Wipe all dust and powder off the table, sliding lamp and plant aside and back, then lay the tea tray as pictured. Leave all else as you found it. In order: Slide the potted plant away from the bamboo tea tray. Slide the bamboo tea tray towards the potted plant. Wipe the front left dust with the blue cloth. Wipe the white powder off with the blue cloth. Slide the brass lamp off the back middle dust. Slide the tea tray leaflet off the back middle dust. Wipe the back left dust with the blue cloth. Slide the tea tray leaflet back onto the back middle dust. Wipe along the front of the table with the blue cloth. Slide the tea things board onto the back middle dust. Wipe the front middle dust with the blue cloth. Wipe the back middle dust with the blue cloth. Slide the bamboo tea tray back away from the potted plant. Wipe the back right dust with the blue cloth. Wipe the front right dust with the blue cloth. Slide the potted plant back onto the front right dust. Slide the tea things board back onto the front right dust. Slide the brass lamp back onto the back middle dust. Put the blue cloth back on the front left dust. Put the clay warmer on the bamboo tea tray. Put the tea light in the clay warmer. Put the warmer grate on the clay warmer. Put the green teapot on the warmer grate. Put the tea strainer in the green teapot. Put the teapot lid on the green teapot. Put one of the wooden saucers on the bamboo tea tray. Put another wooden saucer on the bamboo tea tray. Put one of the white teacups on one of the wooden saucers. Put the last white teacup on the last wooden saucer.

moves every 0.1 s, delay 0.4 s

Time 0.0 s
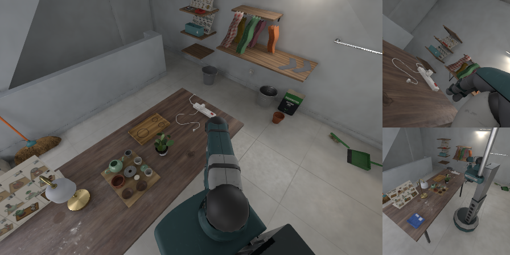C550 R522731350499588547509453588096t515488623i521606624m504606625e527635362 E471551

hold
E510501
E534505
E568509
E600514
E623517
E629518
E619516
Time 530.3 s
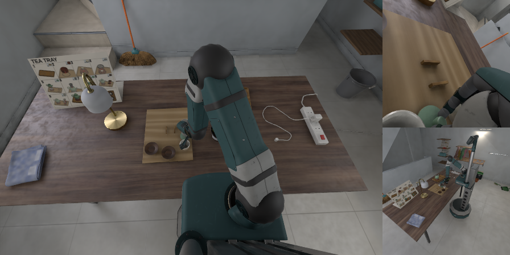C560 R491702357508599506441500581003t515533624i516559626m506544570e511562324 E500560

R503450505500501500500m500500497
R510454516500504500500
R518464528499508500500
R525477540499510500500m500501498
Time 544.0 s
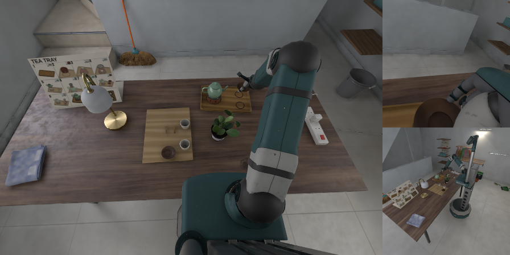C560 R579683429471592526568501574046t515504624i515588626m506544567e562572336 E500560

hold
hold
R499509500
R499519500
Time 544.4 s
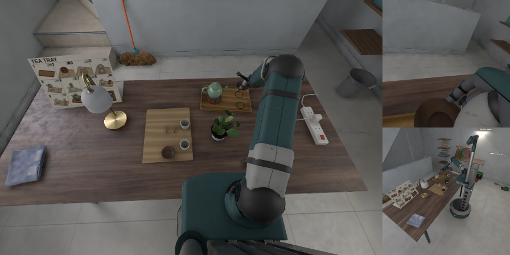C560 R581690437471592526567500574046t515504624i515588626m506544567e563579340 E500560

R499525500
R500524500
R500522500
R500518500
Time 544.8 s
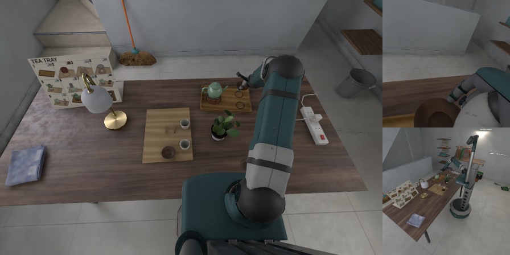C560 R581692437471592526567500574046t515504624i515588626m506544567e563582341 E500560

R500514500
R500510499t500503500i501496500
R500506499t500501500i500499500
Rt500499500i500501500
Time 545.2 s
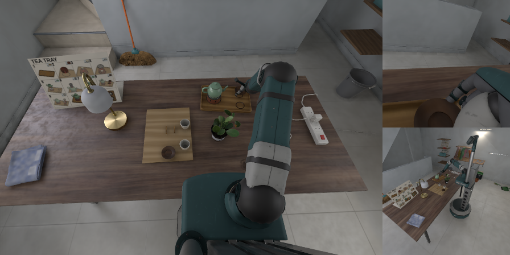C560 R580702437471592526567500574046t515504624i515588626m506544567e564589343 E500560

Rt500497500i500504500
Rt500495500i500505500
Rt500495500i500506500m500500503
Rm500500505
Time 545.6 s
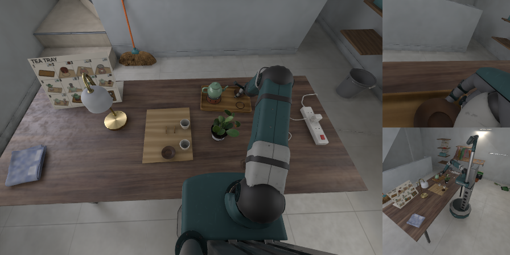C560 R580706436471592526567500574047t515504624i515588626m506544567e564591344 E500560

Rm500500506
hold
hold
R498488499500499499500t500497500i500503500m500500501
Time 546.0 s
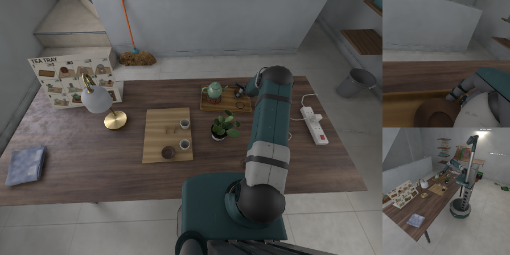C560 R580706436471592526567500574056t515498624i515595626m506543570e564591344 E500560

R493477497500498499500m500500501
R481470491499494497500
R469469484499490495500
R463468481499488494500
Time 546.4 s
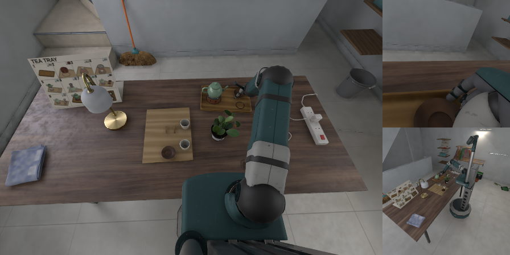C560 R580704436471592526567500574058t515497624i515597626m506544573e564590343 E500560

R460467480499488494500
R459466480499487494500
R458466479499487494500
R457466479499487494500
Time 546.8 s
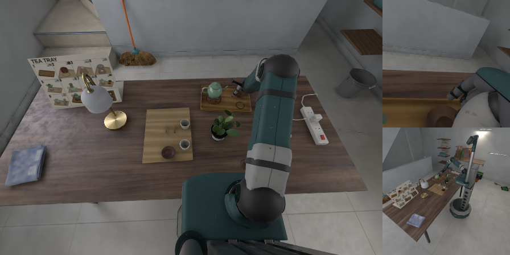C560 R570691431474594522557496582061t515495624i515599626m506544574e558575339 E500560

R457468478499487495500
R456472476497487496500
R456476473495488496500
R455482470493488498500
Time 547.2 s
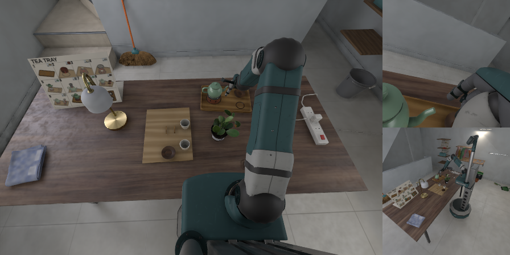C560 R553677422479596518540492591061t515495624i515599626m506544574e550560331 E500560

R455488468491490499500
R456495466488491500500
R457501464485493500500
R459508463484495501500
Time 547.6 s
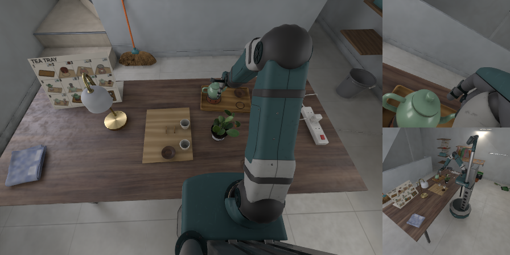C560 R538667412482598511525494597061t515495624i515599626m506544574e544551323 E500560

R460514462484496501500
R462516461486496500500
R463517460489495500500
R463517460492495500500
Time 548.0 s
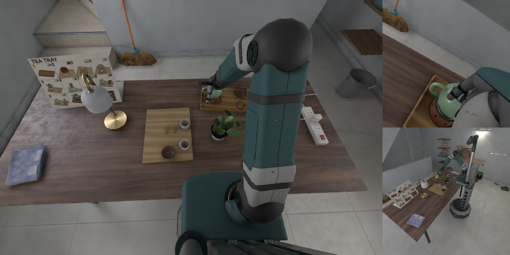C560 R519667395482598489513514598061t515495624i515599626m506544574e536545315 E500560

R464518459496494501500
R465518458500493502500
R465518457503492503500
R465519457506491504500
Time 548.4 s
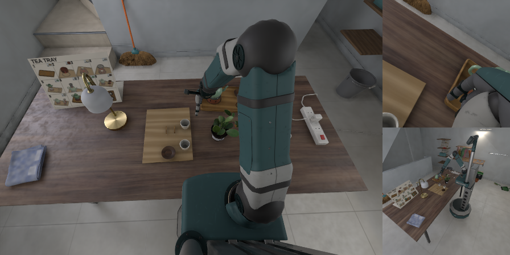C560 R504674377483594472506530595061t515495624i515599626m506544574e529545314 E500560

R466519457508491506500
R467520456510490507500
R467520456511489508500
R467520456510489509500
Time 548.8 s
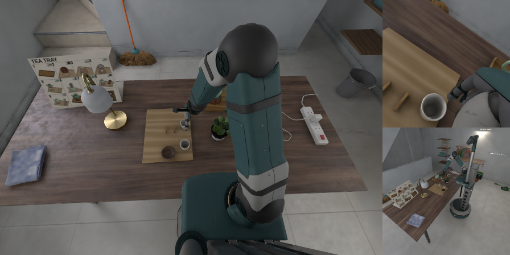C560 R490682360483595474494526596061t515495624i515599626m506544574e521546312 E500560

R469519458509489509500
R476515466507491508500
R483510476505494506500
R490505487502497504500
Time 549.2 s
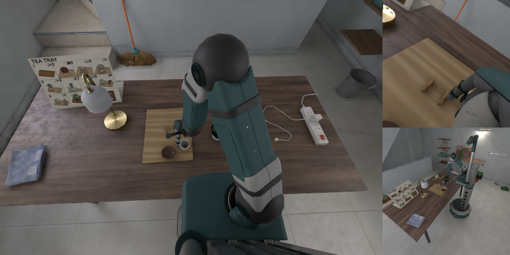C560 R477690343476596484477510597061t515495624i515599626m506544574e509551312 E500560

hold
hold
hold
hold
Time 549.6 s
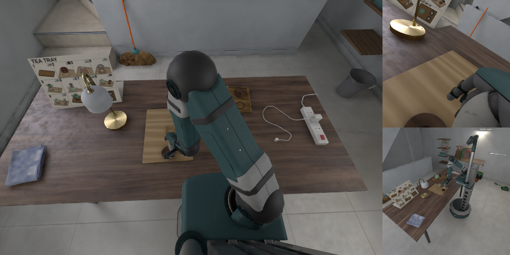C560 R470694333469595489467500594061t515495624i515599626m506544574e499558312 E500560

hold
R500509500
R499517500
R499519500500499500500
R500517500
R501515500
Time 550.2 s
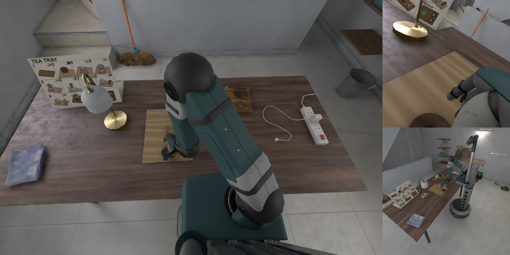C560 R469695332469594489467500594061t515495624i515599626m506544574e498559313 E500560

R500512500
R500507500500500500500
R501503500
hold
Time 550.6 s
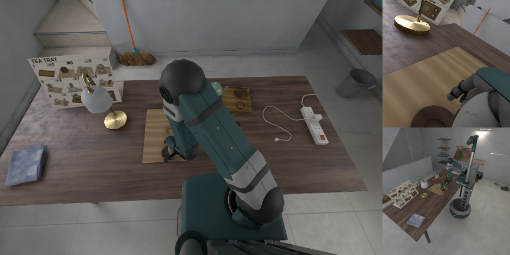C560 R469703332469594489467500594061t515495624i515599626m506544574e494567317 E500560

Rt500506500i500495500
Ri500489500
Rt500505500
Rt500505500i500497499
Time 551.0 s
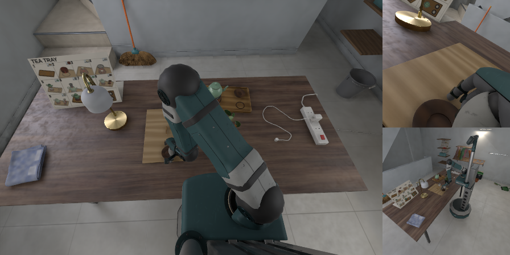C560 R469705332469595489467500594061t515495624i515599626m506544574e493569318 E500560

Rt500503500
Rt500507500i500496500m500500498
Rm500500497
Rt500507500i500493500m500500497
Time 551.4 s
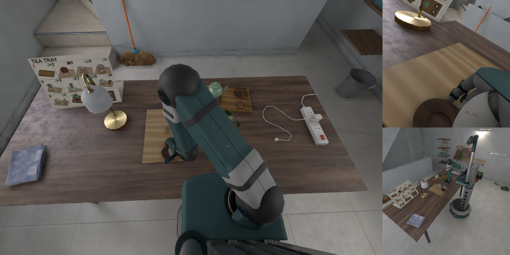C560 R469705332469595489467500594050t515501624i515589626m506544574e493569318 E500560

Ri500495500m500500497
Rt500504500i500496500m500500497
Ri500497500
Rt500503500i500498500m501500500
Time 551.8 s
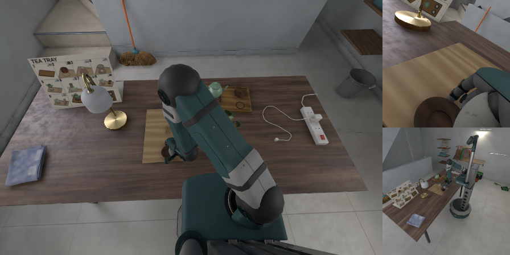C560 R469705332469595489467500594046t515505624i515588625m506544571e493569318 E500560

Rm500500501
R500498500t500502501m500500502
R501488502500501500500m500500502
R503477505499502499500t500502500m500500502
R509471515495506497500i500498501
R515470527492510495500t500506500i501495501
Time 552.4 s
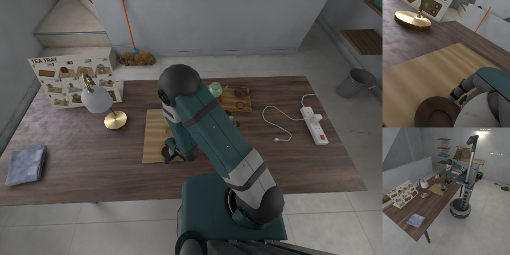C560 R469705332469595489467500594046t515505624i515589625m506544570e493568317 E500560

R520469536490513494500t500505500m500500499
R523467540489514494500t500505500m500500498
R524465541488514494500t500506500i500494500m500500497
R524466541488513494500m500500497
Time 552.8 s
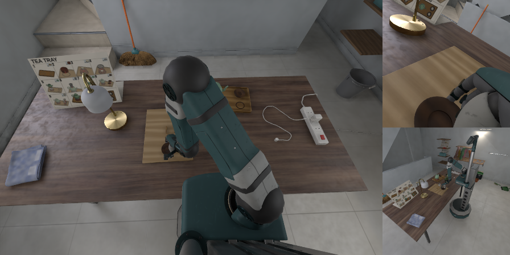C560 R472696337471595487473505596047t515504624i515589625m506544572e503556313 E500560

R525467541488513494500t501505500i500495500
R526467542488513495500t500504500i500497500
R529469542489513496500t500503500m500500501
R533474541491513497500i500498500m500500502
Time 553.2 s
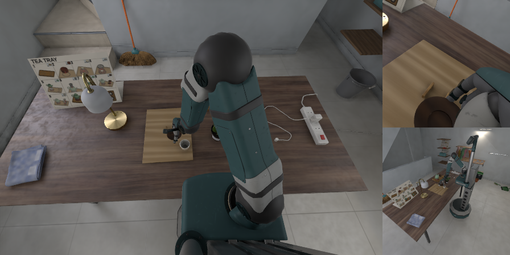C560 R480682352475594477493522597045t515505624i515588625m506544569e517544308 E500560

R539481540494513498500t500502500
R543488538496512499500i500498500m500500502
R546495534499512500500m500500502
R549502530503511500500
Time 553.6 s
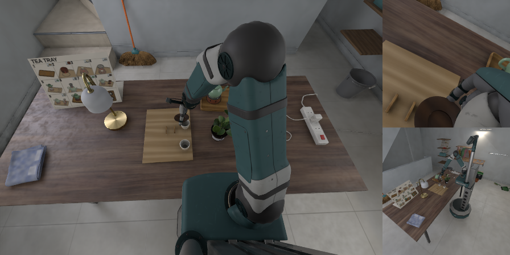C560 R491668369475591466514538592046t515505624i515588625m506544568e526542308 E500560

R551509525506510500500i500498500
R551514522508510500500m500500501
R552517521509509500500t500502500
R551519519510508499500m500500501
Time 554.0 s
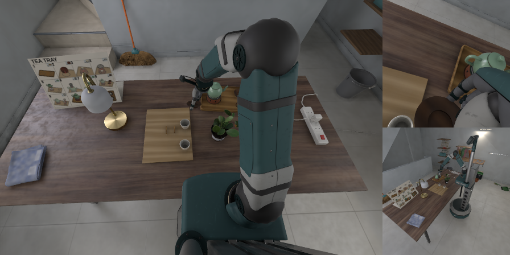C560 R508664384470590467531542586046t515504624i515589625m506544571e533544313 E500560

R551520519511508499500
R552520518511508499500
R552519518510508498500
R551519518510508498500
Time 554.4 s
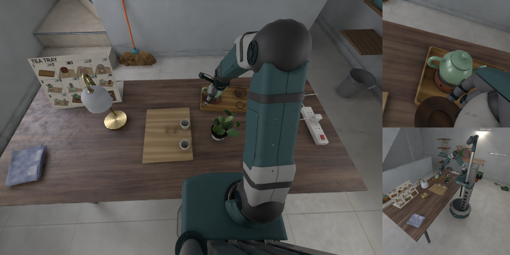C560 R529670394466592481542533585046t515504624i515589625m506544572e541548319 E500560

R551520518510507497500
R551520518510507497500
R550519518510506496500
R547518517510506496500
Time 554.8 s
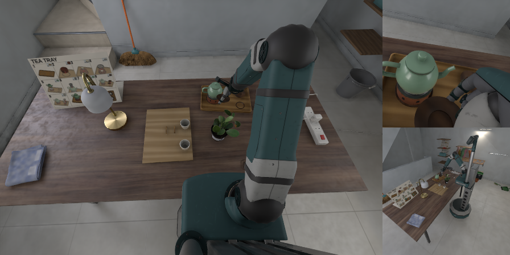C560 R547677401466594496551522583046t515504624i515589625m506544573e548552324 E500560

R538515513508505497500
R526511509505503497500
R514505505503501498500
R506502501
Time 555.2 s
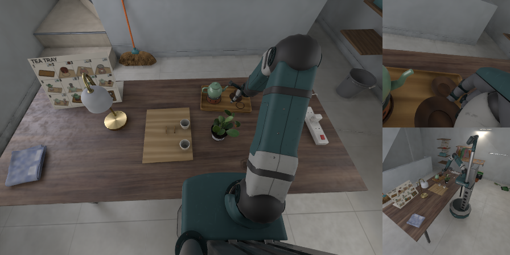C560 R570686411471595514561507579046t515504624i515589625m506544573e560563331 E500560

hold
hold
R500509499
R499518499
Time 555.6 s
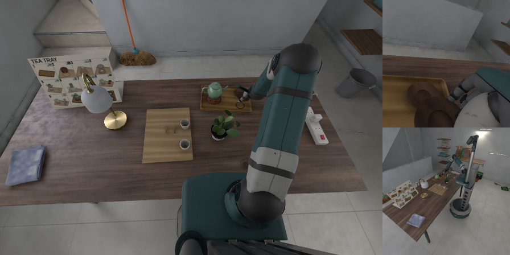C560 R579690414475595521564500577046t515504624i515589625m506544573e563567333 E500560

R499524499
R499525499
R499522499
R500518499
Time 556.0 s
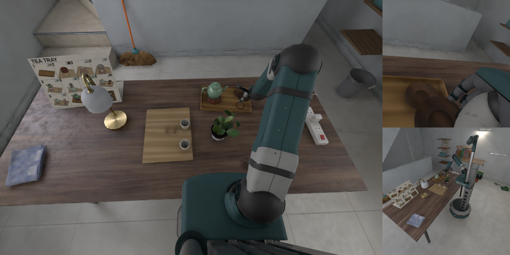C560 R579692414475595521564500577046t515504624i515589625m506544573e564570335 E500560

R500514499
R500511499t500501500i500499500
R500506500
Rt500499500i500501500
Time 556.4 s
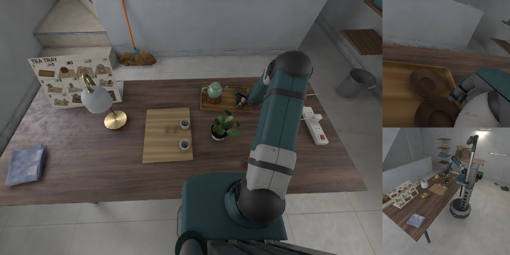C560 R579702414475594521564500577046t515504624i515589625m506544573e565577338 E500560

Rt500497500i500503500
Rt500495500i500505500
Rt500493500i500507500m500500501
Rt500496500i500505500
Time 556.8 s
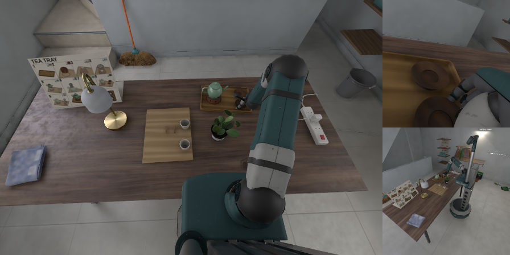C560 R579706414475594521564500577047t515504624i515589625m506544573e565579339 E500560

Ri500502500m500500501
Rm500500501
hold
hold
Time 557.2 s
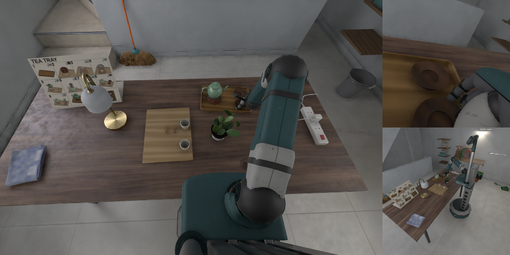C560 R579706414475594521564500577057t515497624i515596625m506543573e565579339 E500560

R497487500500499500500t500507500i500493500
R492474500500498499500
R481463501499494498500t500507500i500494500
R471459501498490497500t500505501i500496501
R464456501498488496500t500502500
R461457500498488496500t500501500
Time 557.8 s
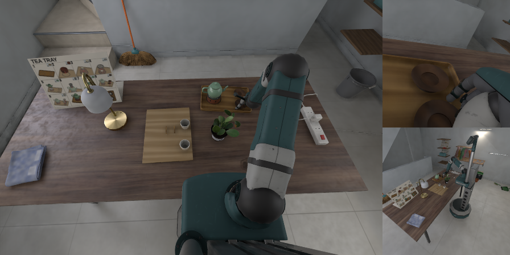C560 R578702414475594521564500577052t515501624i515592625m506543574e564577338 E500560

R457460500498487496500
R453465500498486496500
R448472499498485496500i500500499
R445479498498484496500
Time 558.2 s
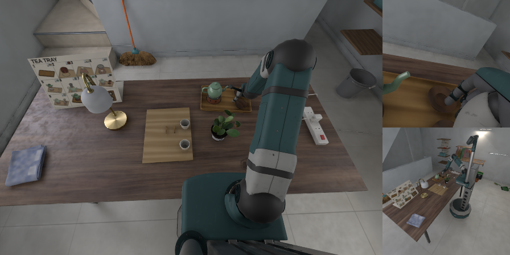C560 R566685414477596516552498585044t515506624i515587626m506543574e558564332 E500560

R443487496498484496500
R440494495499483496500
R440498495499484496500
R440500494499484496500
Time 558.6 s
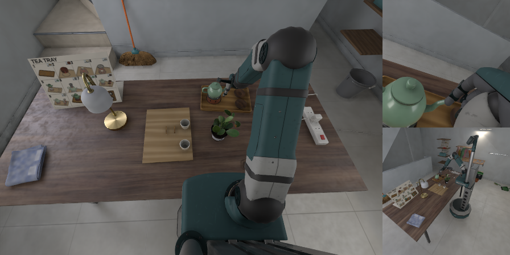C560 R547671413481598509533498594043t515506624i515587625m506543574e548553325 E500560

R441502491500484496500
R443505486500483496500
R452511475500484496500
R462518464500486496500
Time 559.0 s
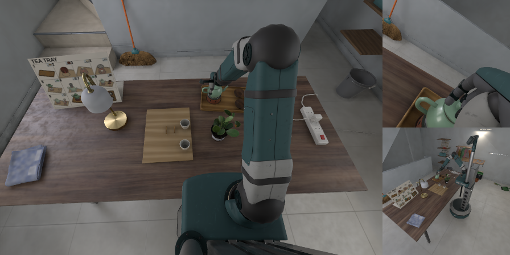C560 R520669410486599503506498600044t515506624i515587625m506543574e536551323 E500560

R472523456500487496500
R478526452500488496500
R481526452500488497500
R482525454500489497500
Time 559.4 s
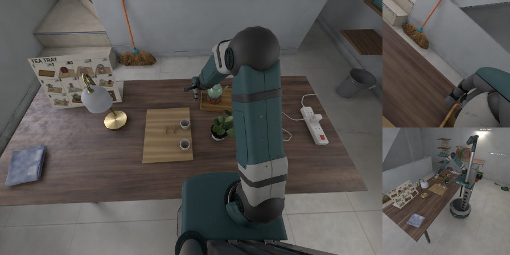C560 R501673401493600500483499599044t515506624i515587625m506543574e527551321 E500560

R486520463500491497500
R490514475500493498500
R494507487
hold
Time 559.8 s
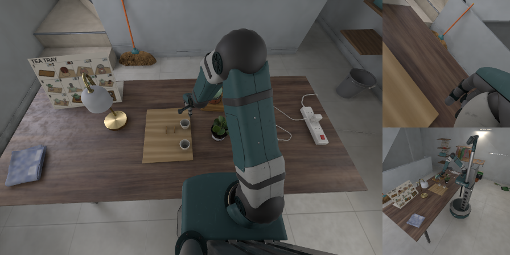C560 R493684381498600500466499594044t515506624i515587625m506543574e521552320 E500560

hold
R499500500500500500500
R499501500
R499508499
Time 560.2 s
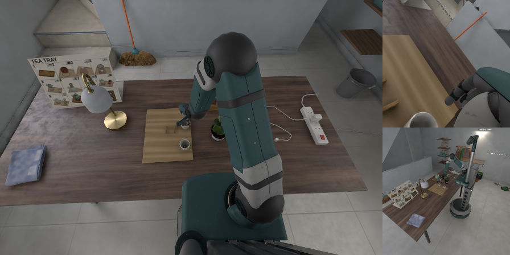C560 R491688374500600500460500592044t515506624i515587625m506543574e519553320 E500560

R499516499
R499519499500499500500
R499517499
R500515499
R500512500
